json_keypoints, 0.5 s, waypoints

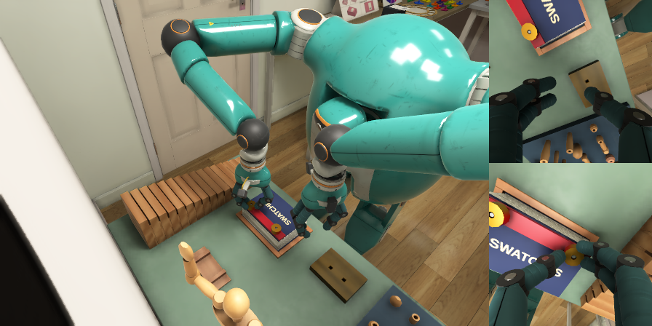R 341 -94 835, 0 0 -100, 55 -84 0, 14, tips 0 -14 144, 12 15 146, -12 19 147. L 313 94 910, -1 1 -100, -88 48 1, 34, tips 0 26 146, 12 -25 147, -12 -25 146. Base. Camera 678 306 1472, -45 -58 -68, -78 62 -1
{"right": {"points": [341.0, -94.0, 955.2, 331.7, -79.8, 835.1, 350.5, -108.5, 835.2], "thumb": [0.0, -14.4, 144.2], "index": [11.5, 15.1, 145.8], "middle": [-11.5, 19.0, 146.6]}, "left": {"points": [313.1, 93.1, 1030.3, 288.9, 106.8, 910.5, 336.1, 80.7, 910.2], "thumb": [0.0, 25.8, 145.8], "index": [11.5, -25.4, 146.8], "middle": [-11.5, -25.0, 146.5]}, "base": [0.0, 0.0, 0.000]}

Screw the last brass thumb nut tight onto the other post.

{"right": {"points": [342.0, -92.9, 954.2, 343.5, -83.2, 834.2, 340.6, -103.5, 834.2], "thumb": [0.0, 5.2, 135.2], "index": [11.5, -0.1, 139.7], "middle": [-11.5, -0.3, 139.6]}, "left": {"points": [312.9, 93.0, 1030.4, 288.8, 106.7, 910.6, 335.9, 80.7, 910.2], "thumb": [0.0, 25.6, 145.9], "index": [11.5, -25.6, 146.8], "middle": [-11.5, -25.2, 147.0]}, "base": [-0.2, 0.0, 0.000]}
